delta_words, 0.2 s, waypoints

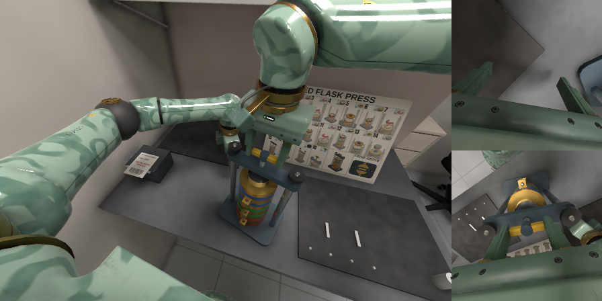R 80 255 235, 1 100 0, -84 1 54, 56. L 10 475 439, -2 100 1, 18 1 -98, 110. Base. Camera 538, 0 72 70, 100 0 0

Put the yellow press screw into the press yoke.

R down 4 tipaway 0 close 10 L right 0 B500500500
